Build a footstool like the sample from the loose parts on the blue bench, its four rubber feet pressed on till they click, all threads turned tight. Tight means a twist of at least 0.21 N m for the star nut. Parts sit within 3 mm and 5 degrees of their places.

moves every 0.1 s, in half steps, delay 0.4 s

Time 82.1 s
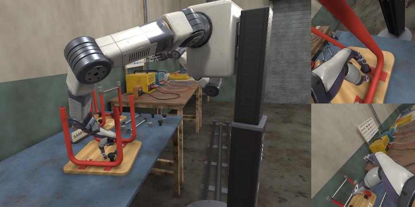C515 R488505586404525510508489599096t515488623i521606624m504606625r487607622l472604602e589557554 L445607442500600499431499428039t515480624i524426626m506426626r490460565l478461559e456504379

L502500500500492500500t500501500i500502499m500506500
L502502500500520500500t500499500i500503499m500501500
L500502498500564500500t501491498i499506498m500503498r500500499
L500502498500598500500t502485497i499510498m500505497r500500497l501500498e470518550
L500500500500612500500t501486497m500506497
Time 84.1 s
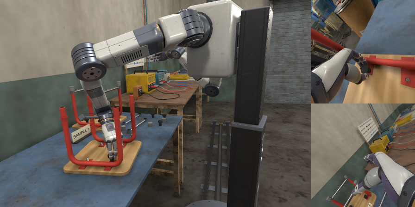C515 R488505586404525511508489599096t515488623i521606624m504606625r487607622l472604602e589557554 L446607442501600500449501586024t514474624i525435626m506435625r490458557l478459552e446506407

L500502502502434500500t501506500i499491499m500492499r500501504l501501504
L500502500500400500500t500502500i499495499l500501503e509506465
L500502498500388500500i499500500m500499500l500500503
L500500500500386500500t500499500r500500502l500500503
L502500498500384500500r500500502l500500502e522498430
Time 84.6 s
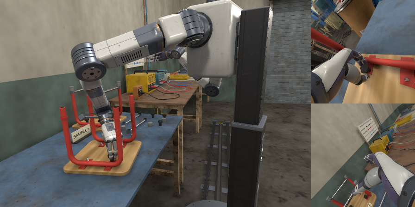C515 R488505587404525511508489599096t515488623i521606624m504606625r487607622l472604602e589557554 L445607443500600500436500577039t515481624i525426625m506427625r490460559l478459554e446506406

L500498498500384500500r500500502
L500498500502386500500r500500502l500500501
L502500500502384500500r500500502e535484417
L502500500502384500500r500500502l501501502
L502500498500384500500t500495500i500505500m500505500l501501501
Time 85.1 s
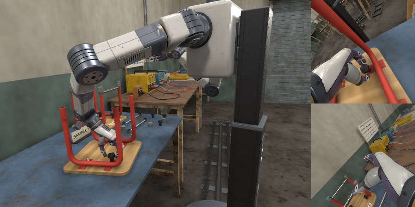C515 R488505586404525511508489599096t515488623i521606624m504606625r487607622l472604602e589557554 L445607442500600499400500499039t515480624i524426625m506426625r490460563l478460558e450507395

L502500498500386502500e536472435
L500498500502410502500i500505500
L500498502504452500500t500496500i500505500m500505500
Lt500496500i500505500
L502500502500498500500t500499500i500501500m500504500
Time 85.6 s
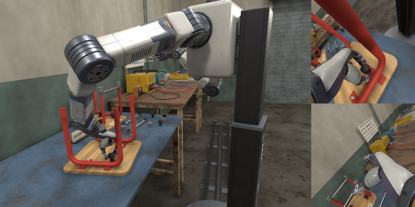C515 R488505586404525510508489599096t515488623i521606624m504606625r487607622l472604602e589557554 L445607442500600499455499411033t515477624i524429625m506429625r490460566l479461560e460502372

Lt500501500i500499500m500505500
Lt500496499i500503499m500501499
L500500500500508500500t501490498i499506499m500503499r500499498l500500498
L500502498500544500500r500500497
L500500500500584500500t501489498i499505499m500504499l501500497
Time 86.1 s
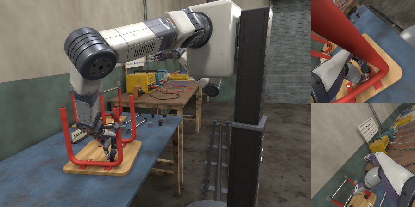C515 R488505586404525511508489599096t515488623i521606624m504606625r487607622l472604602e589557554 L445607442500600500475500403028t515476625i524432626m506434625r490460566l479461560e461500369

L500500500500606500500t501488497i499507498m500505498r500500497l501499497e465524561
L500500500500610500500t501487497m500506498r500500497
L500500500500610500500t501485496i499508498m500506497l500500498
L500500500498612500500t501484496i499509498m500507497r500500497l500500498e465516579
L500500500498612500500t501483495l500500498
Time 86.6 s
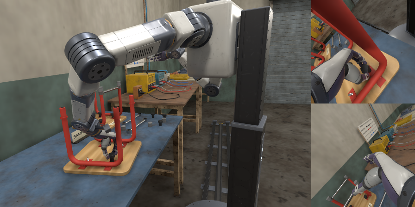C515 R488505586404525511508489599096t515488623i521606624m504606625r487607622l472604602e589557554 L445607442500600500433500426026t515475624i524434626m506434625r491460563l479461556e458504376

L498500500498612500500r500499497l500499498e471504578
L498500500498610500500l500499498
L498500500498610500500
L498500500498610500500t500484496i499510497m500508497r499499499e486492551
L498500500500604502500r499499499l500499499
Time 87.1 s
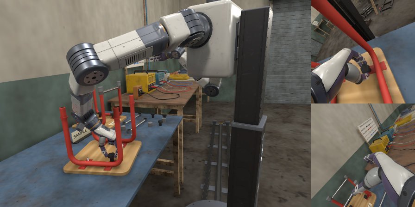C515 R488505586404525511508489599096t515488623i521606624m504606625r487607622l472604602e589557554 L446607442500600501400500504025t515474624i524434626m506434625r491460559l479460553e451507391

L498500500500570502500t501487497i499509498m500507498
L498500500500530500500t502489497i499506498m500506498
L498500500500508500500t501496499i499502499m500502499
L498502500500502500500t500501500i500499500m500499500l500501501
L498502500500502500500t500503500i500497500m500497500
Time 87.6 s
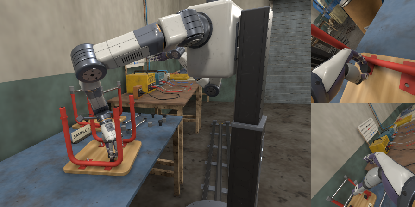C515 R488505586404525511508489599096t515488623i521606624m504606625r487607622l472604602e589557554 L446607442500600500444500583024t514473624i524434625m506434625r490459557l478459552e446507406

L498502500500494500500t500505500i500495500m500495500
L500502500500456502500t501506500i500493500m500494500r500500503l500500502e501498492
L502502500500416502500t501504500r500501504l500500503
L500500500500392500500i500497500m501498500r500501507l501501503
L502500498502386500500
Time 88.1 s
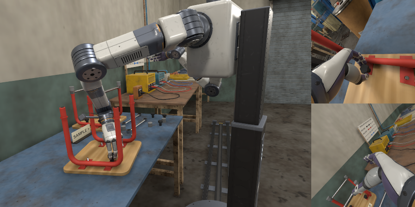C515 R488505586404525511508489599096t515488623i521606624m504606625r487607622l472604602e589557554 L445607442500600500452500587029t514476624i524432625m506431625r490458557l478459552e446506407

L500500500502386500500r500500504l501502503e520500435
L500500500502386500500r500500502
L498500500502384500500r500500502l501501503
L502500498502386500500e531486420
L500498500502386500500
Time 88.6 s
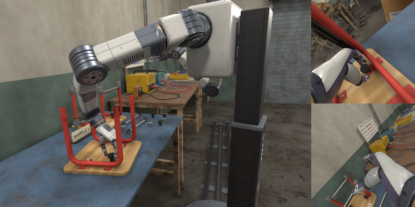C515 R488505586404525511508489599096t515488623i521606624m504606625r487607622l472604602e589557554 L445608442500600500404500529039t514480624i524426625m506426625r490460564l478460555e448508400

L500498500502386500500t501495500i500505500m500505500l500499501
L500500500502384500500
L502498500502392500500i500505500m500505500e533472441
L502498500502428500500t500497500i500505500m500505500
L500498500502464500500t500500501i500505500m500505500
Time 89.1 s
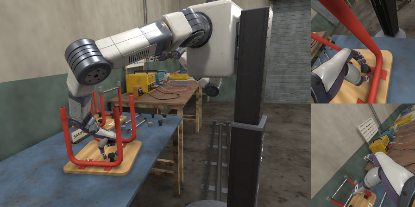C515 R488505586404525510508489599096t515488623i521606624m504606625r487607622l472604602e589557554 L445608442500600500424500435039t514481624i524426625m507426625r490460566l479462559e455505381

L500500502500488500500t500502500i500505500m500505500
L500500500500500500500t500499500i499501500m500501500
L500500498500540500500t501492498i499503499m500502499r500500499
L500500498500584500500t501484497i499505499m499505498r500500497l500500497
L500502500500608500500t501482495i499510497m499509496e465526561
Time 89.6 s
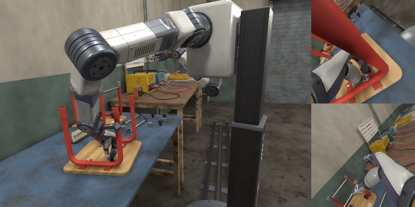C515 R488505586404525511508489599096t515488623i521606624m504606625r487607622l472604602e589557554 L445608442500600500478500402028t515477625i524434626m507434626r490460566l479461559e462500369

L500500500500614500500t501484496r500500497l501500497
L500500500500614500500t501484496i498511497m500509497r500500497l501499498
L500500500498614500500l501499498e463516581
L500500500498614500500r500500497l500500498
L498500500498614500500r500500497l500500498
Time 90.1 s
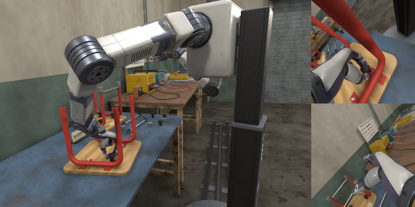C515 R488505586404525511508489599096t515488623i521606624m504606625r487607622l472604602e589557554 L445608442500600501422500437024t515474624i524434626m506435625r490460563l479461557e456505379

L498500500498612500500e478502570
L498500500498614500500t500484496i499511497r500499497l500499498
L498500500500614500500e483492557
L498500500500606500500
L496500502500570502500r500499499l500499499
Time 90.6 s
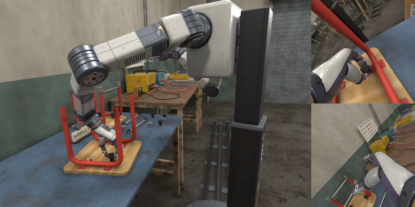C515 R488505586404525511508489599096t515488623i521606624m504606625r487607622l472604602e589557555 L446608442500600501402500522024t515474624i523434626m506435625r490460559l479460554e450508394

L498500502500532502500t501488497i499508498m500506498
L498500502500510502500t500496499i500503499m500502499
L498500502500504500500t500501500i500499500m500499500r500501500l500501501
L498500502500502500500t500503500i500497500m500497500
L498500502500494500500t501505500i500495500m500495500
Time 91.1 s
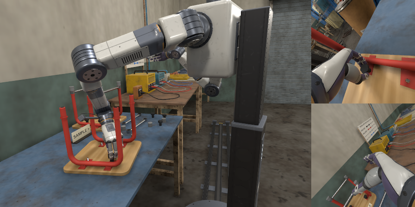C515 R488505586404525511508489599096t515488623i521606624m504606625r487607622l472604602e589557554 L446608442500600500448500586024t514474624i524434626m506435625r490459557l478459552e446507406

L498502500500458502500t501507500i500492499m500492499r500500504l500500502
L500502500500416500500t501504500i500494499m500492499r500501504l500500503e506502474
L500500498502390500500t500501500i500497500m500496500r499499505l501501503
L500500500502386500500m500499500r500500505l500500502
L502500498500386500500i500501500m500502500r500500504l500500502
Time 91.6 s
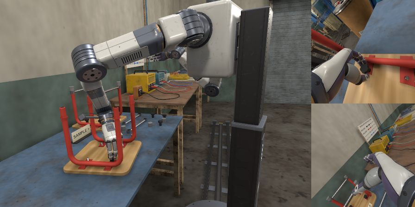C515 R488505586404525511508489599096t515488623i521606624m504606625r487607622l472604602e589557554 L445608442500600500443500582035t515479624i524428626m506429626r490459558l478459553e446507406

L502500500500384500500i500501500r500501503l500500502e522496432
L500500498500386500500r500500502
L500500500502386500500l500500502
L500500498502386500500e537482417
L500498498502384500500t500496500i500505500m500504500l501501502
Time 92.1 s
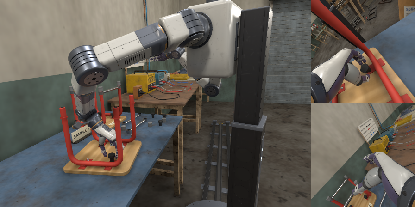C515 R488505586404525511508489599096t515488623i521606624m504606625r487607622l472604602e589557554 L445608442500600499400500509039t515480624i524426625m506426625r490460564l478460556e449508396

L502500500502384500500
L502500500502392502500t500496500i500505500m500504500e533472441
L502498500502428500500t500496500i500505500m500504500
L500496500502470500500i500505500m500504500
Lt500497500i500501500m500504500
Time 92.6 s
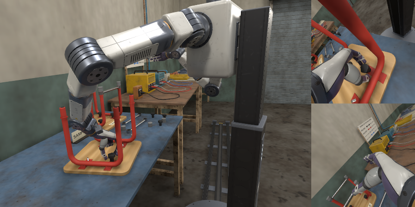C515 R488505586404525510508489599096t515488623i521606624m504606625r487607622l472604602e589557554 L445608442500600500446500416033t515478624i524430625m506429625r490460566l479461559e459504374

Lt500501500m500504500
Lm500505500
L500500500500524500500t500496499i499504499m500501499
L500502500500566500500t501489498i499507498m500503498r500500498l500500498
L500502500500600500500m500503498r500500497
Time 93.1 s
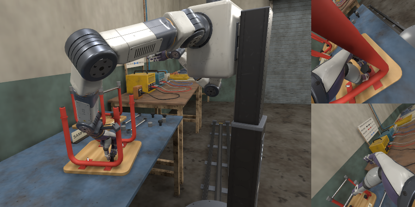C515 R488505586404525511508489599096t515488623i521606624m504606625r487607622l472604602e589557555 L445608442500600500475500403027t515475624i524432626m506434625r490460566l479461560e462501369

L500500500500612500500t501489498i499507499m500505499l501500497e462522569
L500500500498614500500t501488497i499508498m500505498r500500497
L500500500498616500500t500487497m500506498r500500497l501499497
L500500500498614500500t500485496i499510497m500507497e467514579
L498500500498614500500t500484496r500500497l500500498
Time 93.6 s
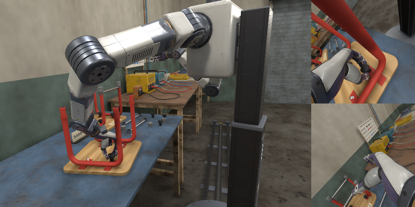C515 R488505586404525511508489599096t515488623i521606624m504606625r487607622l472604602e589557555 L445608442500600501433501426025t515474624i524433625m506435625r490460564l479461558e459504374

L498500500498590500500r500500497l500500498
L498500500498548500500l500500498
L498500500500516500500t500492498i499505499m500504499r500500499l500500499
L498500500500504500500t500501500i499500500m500501500r500500502l500500501
L498500500500504500500t500503500i500498500m500498500r500500502
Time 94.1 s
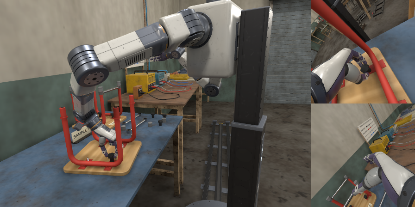C515 R488505586404525511508489599096t515488623i521606624m504606625r487607622l472604602e589557554 L446608442500600500401500516024t515473624i524434625m506435625r490460560l479460554e450508394

Lt500504500i500496500m500496500
L500502500500478502500t500506500i500494500m500493500r500500502l500500502e501494490
L500502500500432502500t500504500i500494500m500493500
L500500498500398500500i499497500r500500502
L500500496500384500500m500499500r500500502l500500502e529490422
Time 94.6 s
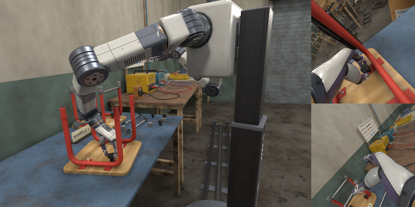C515 R488504586404525511508489599096t515488623i521606624m504606625r487607622l472604602e589557554 L445608442501600500405501530028t515475624i524431626m506433625r491460560l479460554e449509398

L502500498502382500500
L502500500502382500500r500500502
L500498500502382500500t500495500i500506500m501505500r499500503l501501503e539476425
L500498500502380500500
L500498500502406500500i500506500m500505500
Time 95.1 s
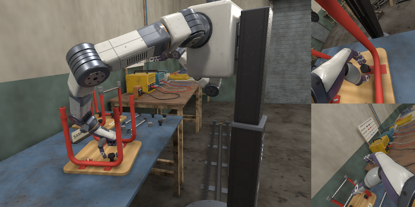C515 R488505586404525511508489599096t515488623i521606624m504606625r487607622l472604602e589557555 L445608442500600499408499462039t515480624i524426626m506426625r491460563l478460557e453507387

L502498500502450500500t500497500i500506500m500505500
Lt501500500i500506500m500505500
L502500502t501501500i500501500m500505500
Lt501499500i500503499m500501500
Lt501491499i499505499m500502499r500499499l500500499
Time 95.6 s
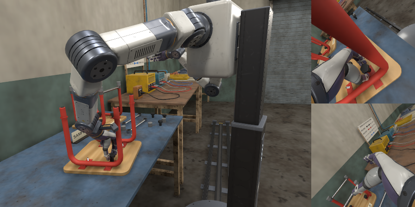C515 R488504586404525511508489599096t515488623i521606624m504606625r487607622l472604602e589557554 L445608442500600500474500403029t515476624i524432626m506431625r490460566l479461560e461502370

Lt501484497i499508498m500505498r500500497l500500497
L500502498t502481495i499510497m499507497l501500497
L502502498m499508497r500500497
Lt503482495i498511497m499509497r500500497l501499497
Li498511497m500509497
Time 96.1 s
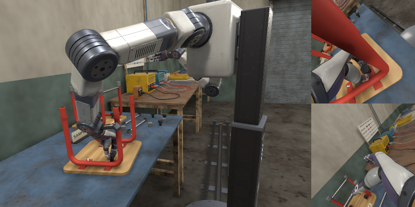C515 R488505586404525511508489599096t515488623i521606624m504606625r487607622l472604602e589557554 L445608442500600500476500403026t514476624i524434626m506434626r490460566l479461559e462501369

Lr500500497
Lr500499497l500500498
L500500498500504500500t504478494i498513496m500510496l500500498
L500500498500534500500t505467488i497519494m499516493r500499498
L502502498498568500500t505463485i497521493m499518492r500499498l500499498e479512532
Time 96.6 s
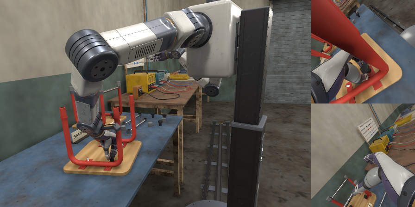C515 R488505586404525511508489599096t515488623i521606624m504606625r487607622l472604602e589557554 L445608442500600500476500403024t514475624i524435626m506435625r490460560l479460555e462501369

L502502498498588500500t505463484i497522492
L500502498500590500500t505466487i498520493m500516493r500499498
L500502498500588498500t505463484i497522492m500518492r500499499l500499499
L500500498498588500500e468514564
L500500498498590500500r499499499
L500502498498588500500t504466486i498520493m500516493r499499499
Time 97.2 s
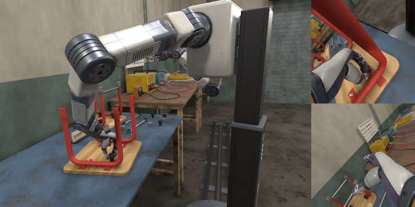C515 R488505586404525511508489599096t515488623i521606624m504606625r487607622l472604602e589557554 L445608442499600500441500419023t514473624i523435626m505436625r490459557l478459552e459504374

L500502498498568500500t504470489i498519494m500514494
L500502498500550500500t504468488i498519493m500515493
L498502496500540500500t504465485i497521492m500517492e487498529
L498502496500538500500t503463484i496522492
L498502498498536500500
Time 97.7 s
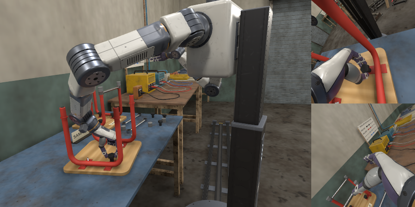C515 R488505587404525511508489599096t515488623i521606624m504606625r487607622l472604602e589557554 L446608442500600500401500484023t514473624i523435626m506436625r490458556l478458551e452508389

L498504498498536500500
L500504498500536502500
L500504496500536502500
L498504498500538500500
L498504498500538500500t498463484i499523491m499515493
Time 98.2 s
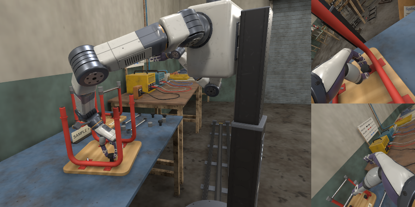C515 R488505587404525511508489599096t515488623i521606624m504606625r487607622l472604602e589557554 L446608442501600500403500522023t516473624i523434626m507436625r489457556l478458551e449508397

L498504496500536500500
L496504496500536500500
L496506496500538500500t496463484e494494518
L496504498500538500500
L496504498500538502500
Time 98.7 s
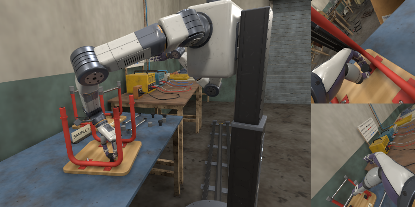C515 R488505587404525511508489599096t515488623i521606624m504606625r487607622l472604602e589557554 L446608443500600500416500555022t520473624i524434626m506438625r489457556l478458551e448509402

L496504500500536502500t494463484m499513494
L498504500500524500500
hold
L498504500502504500500
Lt492464484
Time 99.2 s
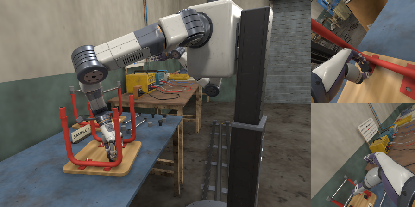C515 R488505587404525511508489599096t515488623i521606624m504606625r487607622l472604602e589557554 L446608442500600500435501576022t520473624i525434626m506439624r489457556l478458551e447508405

hold
Lt495481494i497512496m501506497
Lt501500500i500500501m500501500
Lt500502500i500498500m500498500
Lt500504500i500496500m500496500
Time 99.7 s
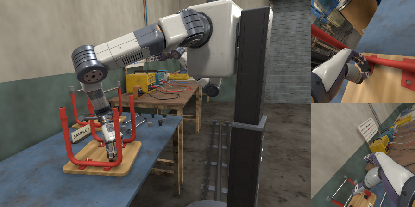C515 R488505586404525511508489599096t515488623i521606624m504606625r487607622l472604602e589557554 L446608442500600500444500583020t520472624i526434626m504439624r489457556l478458551e447508406

Lt498509500i500490499m500489500r500501502l500501501
Lt496509500i498492499m501488500r501503503l501503503
Lt495505500i498496499m502489500r500502506l501502505
Lt496500500m502494501r500501504
L502492498i499501500m502495501r500500503l500500502
L504480498r500500502l500499503
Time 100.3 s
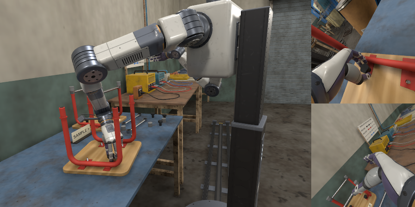C515 R488505586404525511508489599096t515488623i521606624m504606625r487607622l472604602e589557554 L445609442500600500444500583035t520479624i526427626m504431624r490458557l478459551e447508406

L502472498r500500502
L502468498r500500502
L504474498r500500502l500500501
Lr500500502
Lr500500502l500501501
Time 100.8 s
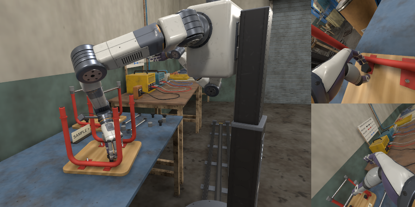C515 R488505586404525511508489599096t515488623i521606624m504606625r487607622l472604602e589557554 L445606442500600500445500583040t516481624i524425625m507426625r490460562l478460557e447507406

Lm499497500
hold
L504498500500498500500t499503500i500497500m499494500l501500501
L504494502500494500500
L501486508502488500500i500498500m499493500
L494468526506478503500t500501500m498494500
L484450547512472505500e494476497
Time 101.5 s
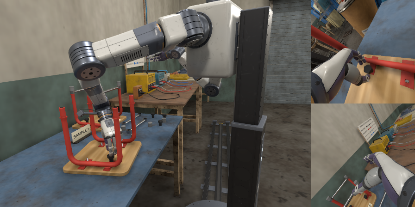C515 R488505586404525511508489599096t515488623i521606624m504606625r487607622l472604602e589557554 L445602442500600500445500583040t516481624i524425625m507426625r490460566l478461559e446505404

L476436568516470505500m500501500e492470503
L473428578518470504500m501504500e491470507
L472426586520470504500
L474426586520474504500
L476428586520474504500m500501500
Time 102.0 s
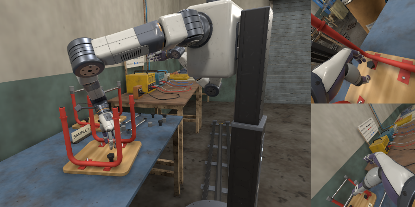C515 R488504586404525511508489599096t515488623i521606624m504606625r487607622l472604602e589557554 L443595449498600505433495574048t515484624i524423625m505418625r490460566l479461560e446502403

L476430588520474502500
L480436593522474500500
L486440597522474500500e493484532
L495448600522472498500e493486538
L507458601521468494500
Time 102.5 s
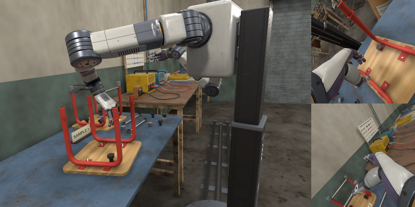C515 R488505586404525511508489599096t515488623i521606624m504606625r487607622l472604602e589557554 L436576471491598520417482553046t515484624i524423625m506422625r490460566l479461560e444496406

L525476601519466490500
L542492598515464487500
L560508594509466485500e502522542
L571518588503466484500e504522547
L581524583500466482500e506524551
